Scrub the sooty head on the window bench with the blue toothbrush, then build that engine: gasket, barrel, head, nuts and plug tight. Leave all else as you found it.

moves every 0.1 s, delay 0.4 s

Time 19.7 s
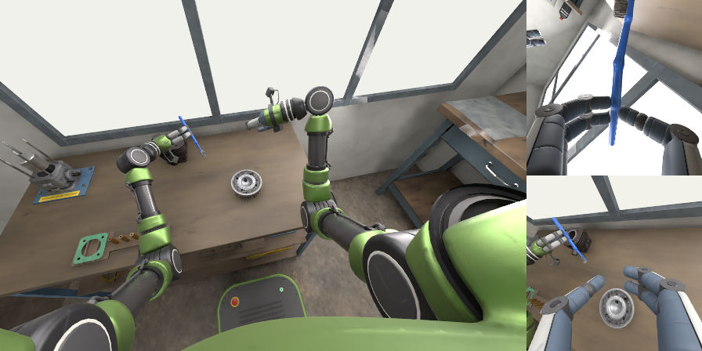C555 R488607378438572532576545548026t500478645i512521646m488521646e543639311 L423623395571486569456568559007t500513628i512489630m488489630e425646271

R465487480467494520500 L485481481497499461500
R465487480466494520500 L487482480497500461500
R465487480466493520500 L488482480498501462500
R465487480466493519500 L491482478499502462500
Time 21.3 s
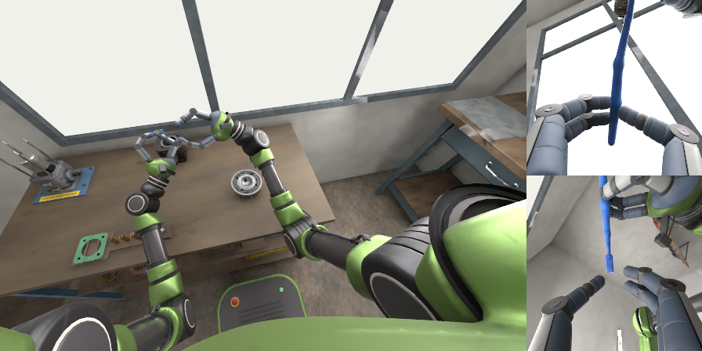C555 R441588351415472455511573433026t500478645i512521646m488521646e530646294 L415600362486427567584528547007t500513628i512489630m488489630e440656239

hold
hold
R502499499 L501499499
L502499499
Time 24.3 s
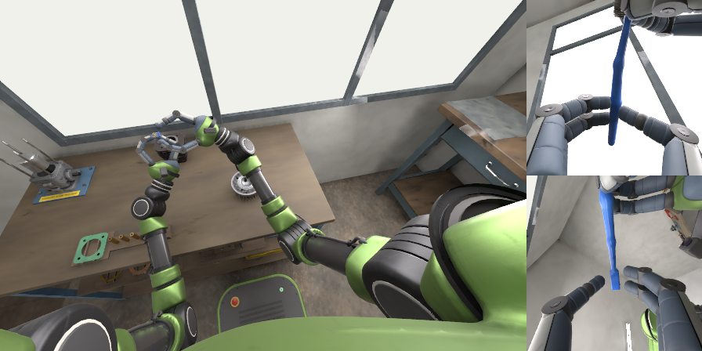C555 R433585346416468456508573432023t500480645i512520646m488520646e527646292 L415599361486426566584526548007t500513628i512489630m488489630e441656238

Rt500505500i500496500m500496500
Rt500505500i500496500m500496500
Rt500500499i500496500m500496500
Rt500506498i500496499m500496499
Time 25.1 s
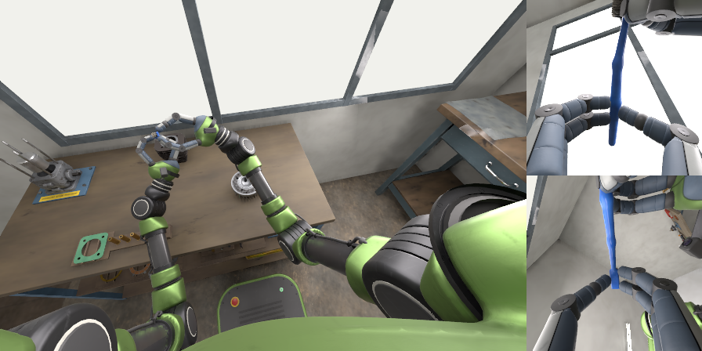C555 R433585346416468456508573432007t500488645i512513646m488513646e527646292 L415599361486426566584526548007t500513628i512489630m488489630e441656238

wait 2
Lt500497499i500503499m500503499
Lt500500501i500501500m500501500
Lt500502500i500499500m500499500
Lt500503499i500497499m500497499
Lt500504499i500496499m500496499
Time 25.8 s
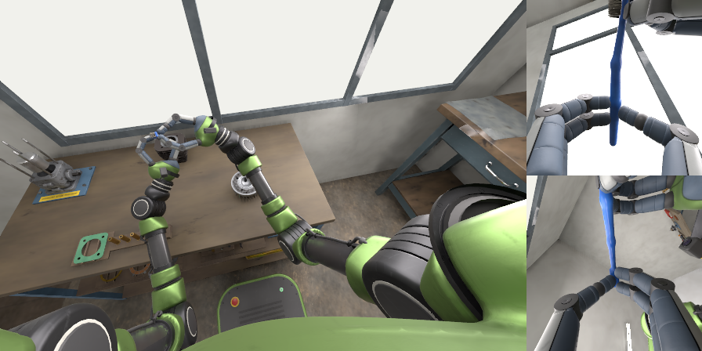C555 R433585346416468456508573432000t500494643i512509645m488509645e527646292 L415599361486426566584526547007t500513629i512488631m488489630e441656238

Lt500508500i500491500m500491500
Lt500507501m500491501
Lt500505501i500494500m500493501
hold
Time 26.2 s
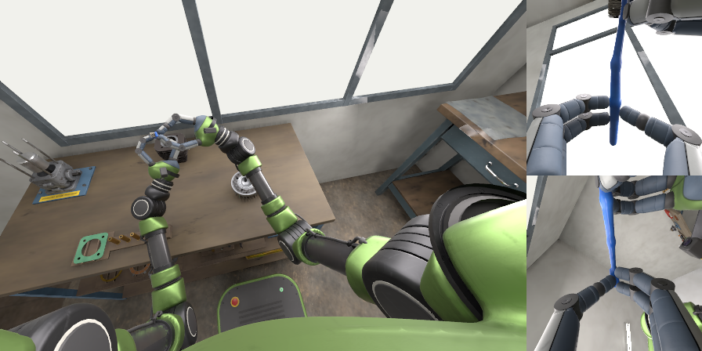C555 R433585346416468456508573432000t500494643i512509645m488509645e527646292 L415599361486426566584526548013t500516628i512485630m488487630e441656238

hold
Lt500501500m500499500
hold
hold
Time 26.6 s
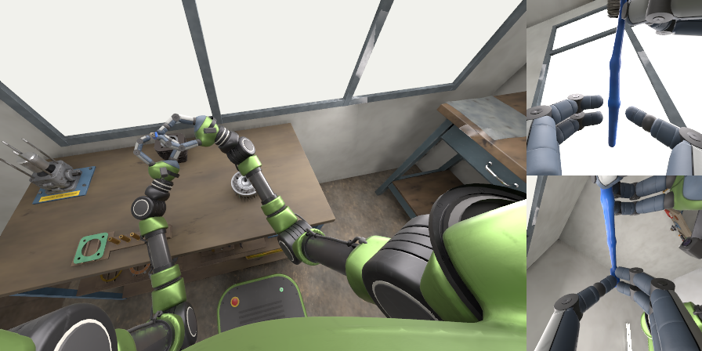C555 R433585346416468456508573432000t500495642i512510645m488510646e527646292 L415599361486426566584526548028t500523629i512477630m488478630e441656238

hold
L501502497
L502506493
L503511488
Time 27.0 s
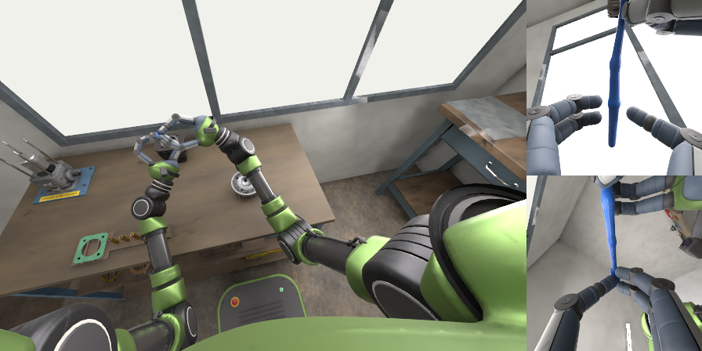C555 R433585346416468456508573432000t500495642i512510646m488510646e527646292 L415599361485426566584526548030t500524629i512477630m488477630e441656238

L504515484
L505517483
L505516484
L504511488
L502506493
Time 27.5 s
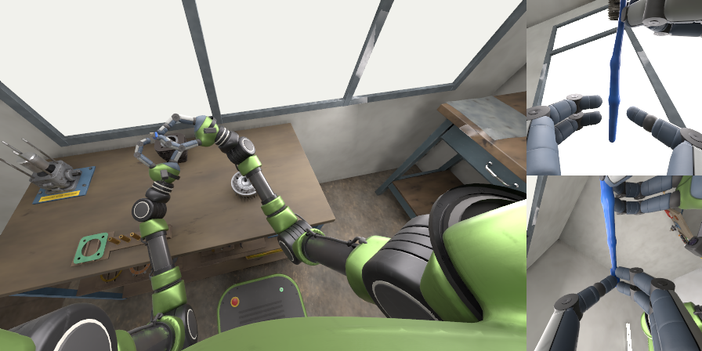C555 R433585346416468456508573432000t500495642i512510646m488510646e527646292 L416602359485426566584526548030t500524629i512477630m488477630e442656235

hold
hold
hold
Li500500501
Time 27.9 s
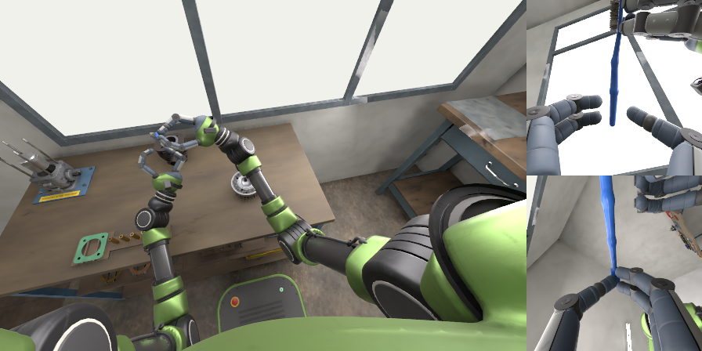C555 R433585346416468456508573432000t500495642i512510646m488510646e527646292 L417607354485426566584526548030t500524629i512477630m488477630e444656230

Lt500511507i500490507m500490507
Lt500536513i500464513m500464513
Lt500561505i500438504m500437505
Lt500564490i500436491m500435491
Lt500543485m500459487
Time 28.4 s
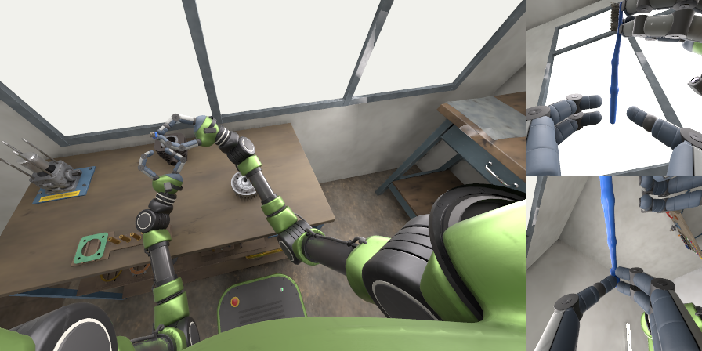C555 R433585346416468456508573432000t500495642i512510646m488510646e527646292 L417608354485426566584526548034t500526631i512475633m488475632e444656230

Li500480489m500480488
Lt500507495i500492495
Li500496497m500496497
R502501499 L503500499499501500500t500495503i500506503m500505503
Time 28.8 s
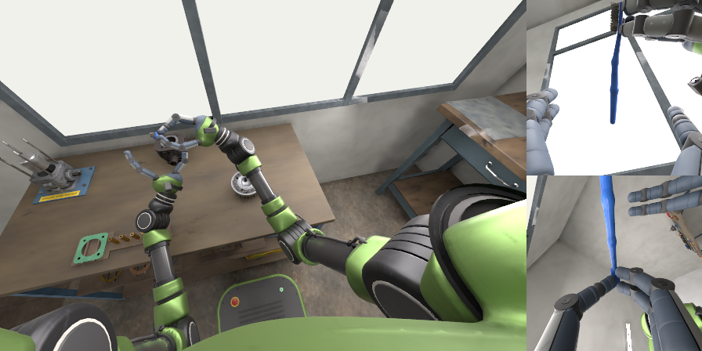C555 R433585346416468456508573432000t500495642i512510646m488510646e527646292 L417608354485426566584526548126t500596632i512406634m488405634e444656230

R507507501504501495500 L512506497495503498500t500487509i500513508m500513508
R514516504509502489500 L524514494489505495500t500488509i500512508
R522526508514503481500 L537524491483508493500t500498502i500502501m500502501
R528533510517504476500 L545531489479511492500t500497502i500501500m500502501
R531537512518504471500 L549537489478514492500i500503501m500502501
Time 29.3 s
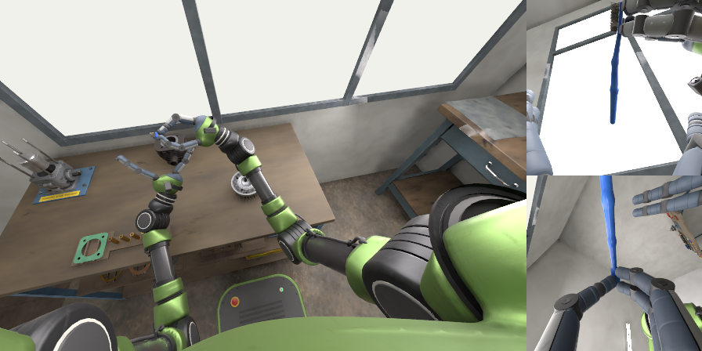C555 R433585346416468456508573432000t500495642i512510646m488510646e527646292 L417608354486427567584526547126t500599630i512402632m488402632e445656229

R532539512518505470500 L549540489479516491500
R531539512518505468500 L549542489480518491500i500502502
R530539511518505468500 L548543489480518492500
R530537511517505468500 L547544489479518492500
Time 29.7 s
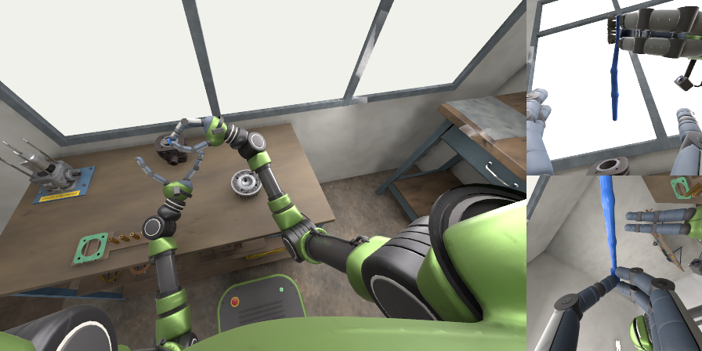C555 R441597350410501457526580446000t500495642i512510646m488510646e532647294 L432619351489446584592527529126t500591636i512410636m488411637e448654218

R531537511517505468500 L545545488478518492500
R531537511516505468500 L544545486477517492500
R531537510516505467500 L543545483477515493500
R531537510516505467500 L542545481476513494500
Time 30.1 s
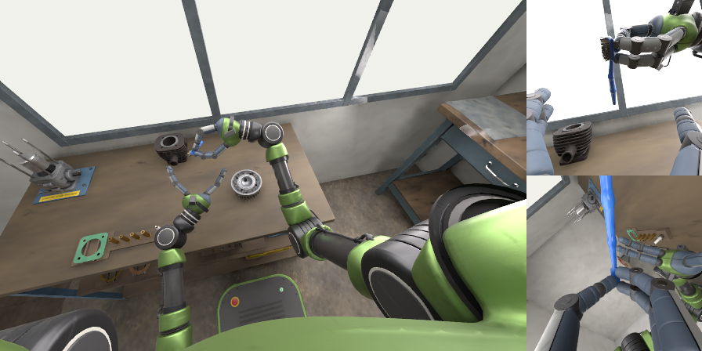C555 R451610353414538466550576459000t500495642i512510646m488510646e535646296 L447633348501466594597522507126t500590636i512412638m488412637e447653210

R531536510516505467500 L539544480476512495500
R531536510515505467500 L533539482478510496500
R531537510515504466500 L525532485483507498500
R531537510514504466500 L515520490489505499500
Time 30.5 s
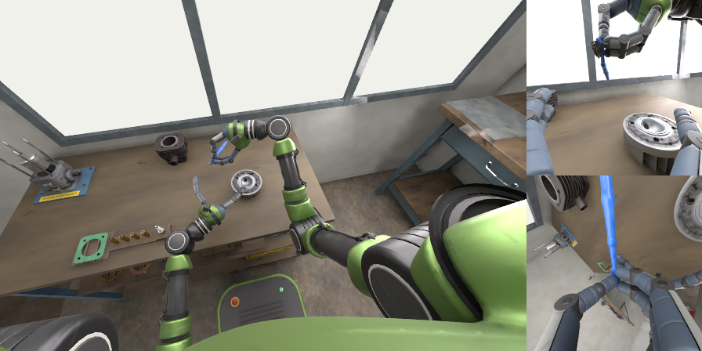C555 R463627358438577484577555469000t500495642i512510646m488510646e535646297 L465651343520495598598509481126t500590636i512412638m488412637e445652205

R531535509514504468500
R527530508512503472500 L502502498
R522524506509503477500 L501499499500500500500
R514515503506502485500
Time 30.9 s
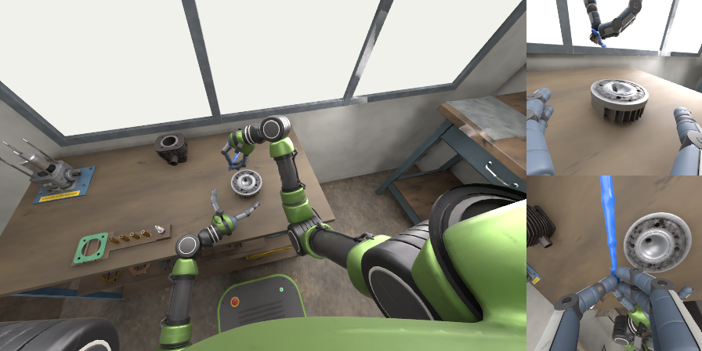C555 R474639362469595500591530471000t500495642i512510646m488510646e533646296 L474663338529515595596501471126t500589636i512412638m488412637e443651204

R507507501503501493500
hold
hold
hold
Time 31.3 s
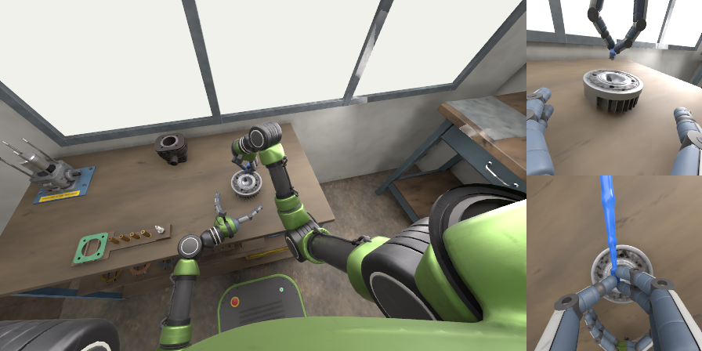C555 R484649366501599513595503469000t500495642i512510646m488510646e532647292 L475665337530517594595500469126t500589636i512412638m488412637e443651204

hold
L500500500
R500499499
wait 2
R500499499 L503501509
L505503519
L509506531
